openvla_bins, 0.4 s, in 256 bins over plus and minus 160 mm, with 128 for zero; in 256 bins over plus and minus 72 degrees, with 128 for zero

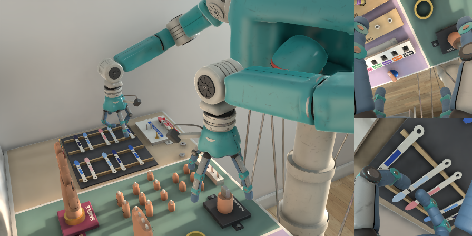R -211 29 1284, 4 88 48, -90 24 -37, 13, tips 0 -13 111, 96 0 108, 0 13 112, -96 0 109. L 84 123 728, 4 88 47, -72 -30 62, 126, tips 0 73 123, 73 0 123, 0 -73 123, -73 0 123. Base. Camera 666, -4 -88 -47

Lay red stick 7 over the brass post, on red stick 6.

92 144 124 126 129 127 27 128 128 128 128 128 128 128 128 128 128 128 128 128 128 128 128 128 128 255 128 128 128 128 128 128 128 128 128 128 128 128 128 128 128
